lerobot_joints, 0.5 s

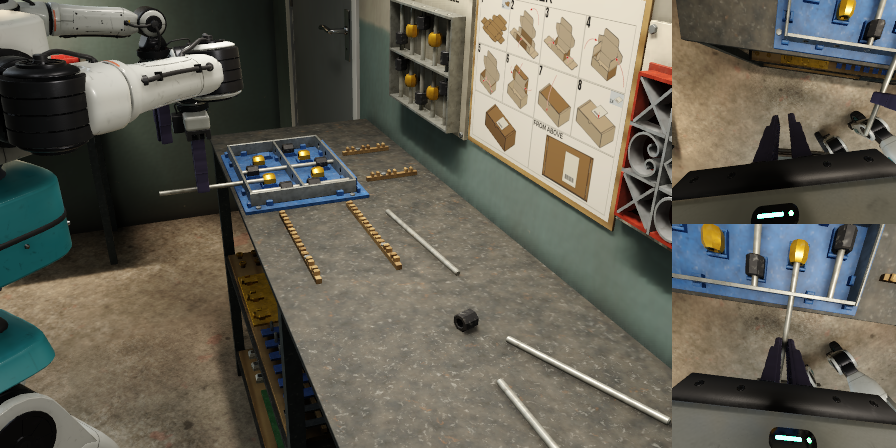R joints 86 -2 -98 54 -89 82 97, 539 25 30, 0 -1 -100, -65 -76 1, 9. L joints 95 19 -106 46 -77 83 1, 625 217 81, 0 0 -100, -42 -91 0, 17. Torso joints 331. Base. Camera -388 -918 552, 75 49 -43, 54 -84 -2
{"right_j1.pos": 86.1, "right_j2.pos": -2.2, "right_j3.pos": -97.6, "right_j4.pos": 53.8, "right_j5.pos": -88.7, "right_j6.pos": 82.0, "right_j7.pos": 96.8, "right_grip.pos": 7, "left_j1.pos": 94.7, "left_j2.pos": 19.4, "left_j3.pos": -106.3, "left_j4.pos": 46.2, "left_j5.pos": -76.6, "left_j6.pos": 82.9, "left_j7.pos": 0.7, "left_grip.pos": 13, "t1.pos": 330.9, "forward.pos": 0.0, "left.pos": 0.0, "turn_left.pos": 0.0}

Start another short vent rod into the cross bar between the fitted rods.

{"right_j1.pos": 85.7, "right_j2.pos": -2.5, "right_j3.pos": -97.2, "right_j4.pos": 43.4, "right_j5.pos": -88.2, "right_j6.pos": 82.4, "right_j7.pos": 86.7, "right_grip.pos": 6, "left_j1.pos": 94.7, "left_j2.pos": 19.4, "left_j3.pos": -106.3, "left_j4.pos": 46.3, "left_j5.pos": -76.6, "left_j6.pos": 82.9, "left_j7.pos": 0.7, "left_grip.pos": 13, "t1.pos": 330.9, "forward.pos": 0.1, "left.pos": 0.0, "turn_left.pos": 0.0}
